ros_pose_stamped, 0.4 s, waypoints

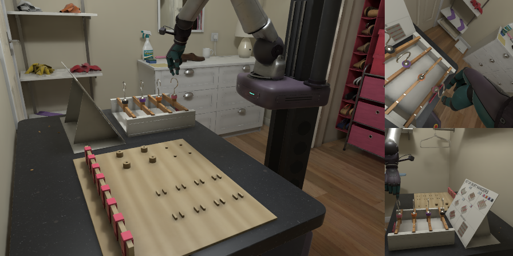R 353 -314 965, -8 27 -96, 31 -91 -28, 10, tips 15 29 125, 15 64 125, 6 43 74, -10 40 66, -21 39 60. Base. Camera 649 987 1223, -27 -89 -37, -96 27 3
pose: {position: {x: 0.3531, y: -0.3137, z: 0.9651}, orientation: {x: -0.976, y: -0.162, z: 0.020, w: 0.142}}
gripper: {position: 0.0101}
thumb: {thumb_x: 0.0152, thumb_y: 0.0287, thumb_z: 0.1248}
index: {index_x: 0.0151, index_y: 0.0644, index_z: 0.1251}
middle: {middle_x: 0.0061, middle_y: 0.0432, middle_z: 0.0743}
ring: {ring_x: -0.0101, ring_y: 0.0403, ring_z: 0.0661}
little: {little_x: -0.0213, little_y: 0.0394, little_z: 0.0599}
base: {forward: 0.0000, left: 0.0000, turn_left: 0.000}

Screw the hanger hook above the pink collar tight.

pose: {position: {x: 0.3538, y: -0.3153, z: 0.9478}, orientation: {x: -0.795, y: -0.596, z: 0.069, w: 0.093}}
gripper: {position: 0.0109}
thumb: {thumb_x: 0.0151, thumb_y: 0.0289, thumb_z: 0.1248}
index: {index_x: 0.0146, index_y: 0.0654, index_z: 0.1260}
middle: {middle_x: 0.0059, middle_y: 0.0430, middle_z: 0.0751}
ring: {ring_x: -0.0105, ring_y: 0.0409, ring_z: 0.0654}
little: {little_x: -0.0210, little_y: 0.0394, little_z: 0.0600}
base: {forward: 0.0001, left: 0.0001, turn_left: 0.000}
